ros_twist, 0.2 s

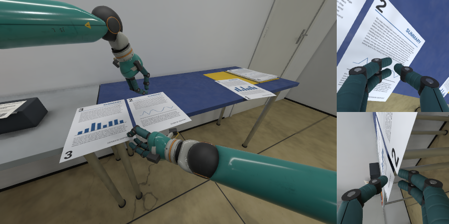R 449 117 750, 48 84 -27, -12 -24 -96, 17, tips 0 -18 145, 12 17 146, -12 17 147. L 645 101 844, 36 -24 -90, 77 -48 43, 3, tips 0 11 145, 12 -10 147, -12 -10 147. Base. Head 0 35. Camera 196 0 1038, 82 0 -57, 0 -100 0

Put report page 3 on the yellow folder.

right_twist: {linear: {x: 0.067, y: 0.034, z: 0.001}, angular: {x: 0.00, y: 0.00, z: 0.00}}
right_gripper: {position: 0.017}
right_thumb: {thumb_x: 0.000, thumb_y: 0.000, thumb_z: 0.000}
right_index: {index_x: 0.000, index_y: 0.000, index_z: 0.000}
right_middle: {middle_x: 0.000, middle_y: 0.000, middle_z: 0.000}
left_twist: {linear: {x: 0.000, y: 0.000, z: 0.000}, angular: {x: 0.00, y: 0.00, z: 0.00}}
left_gripper: {position: 0.003}
left_thumb: {thumb_x: 0.000, thumb_y: 0.000, thumb_z: 0.000}
left_index: {index_x: 0.000, index_y: 0.000, index_z: 0.000}
left_middle: {middle_x: 0.000, middle_y: 0.000, middle_z: 0.000}
cmd_vel: {linear: {x: 0.000, y: 0.000}, angular: {z: 0.00}}
head: {pan: 0.00, tilt: 0.00}
